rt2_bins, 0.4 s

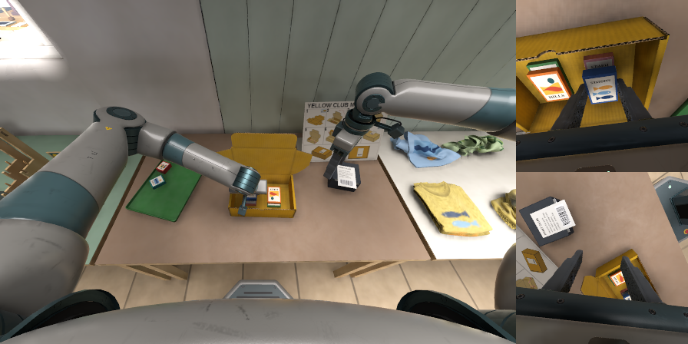R 509 -256 1070, 0 0 -100, -75 67 0, 72. L 530 31 877, 41 -1 -91, 3 100 1, 55. Base. Head 0 53. Camera 131 -3 1547, 60 0 -80, 0 -100 0

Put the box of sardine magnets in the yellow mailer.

0 128 128 128 128 128 128 111 128 128 121 128 128 128 165 128 128 128 128 128
